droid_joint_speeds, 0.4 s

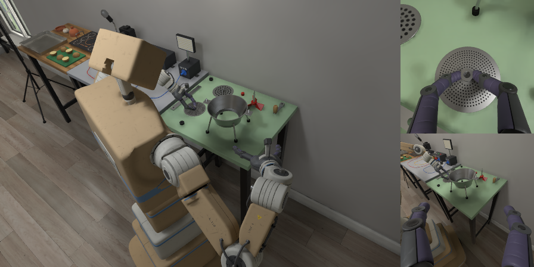R joints -5 57 55 134 -84 35 173, 301 -301 296, 44 80 -41, 84 -53 -12, 126, tips 0 -74 146, 0 74 147. L joints 48 69 -68 101 -38 -1 153, 429 330 19, 42 -46 -78, -74 -68 0, 15, tips 0 16 145, 0 -16 146. Torso joints 527. Base. Camera -178 -775 1046, 35 62 -70, 81 -58 -10

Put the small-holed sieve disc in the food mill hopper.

[0.00, 0.00, 0.00, 0.00, 0.00, 0.00, 0.00, 0.00, 0.000, 0.000, 0.000, 0.000, 0.000, 0.000, 0.19, 0.06, 0.10, 0.12, -0.29, 0.08, 0.09, 1.00, 0.000, 0.000, 0.000, 0.000, 0.000, 0.000, 0.000, 0.000, 0.000, 0.000]
